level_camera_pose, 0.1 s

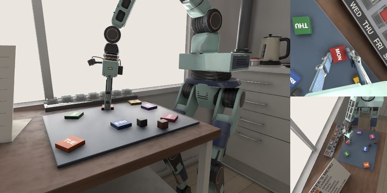R -161 202 737, -12 99 -2, -16 0 99, 50. Base. Camera 235, 0 23 97, 100 0 0
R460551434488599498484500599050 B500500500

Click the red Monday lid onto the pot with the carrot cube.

R460550434488599498484500599040
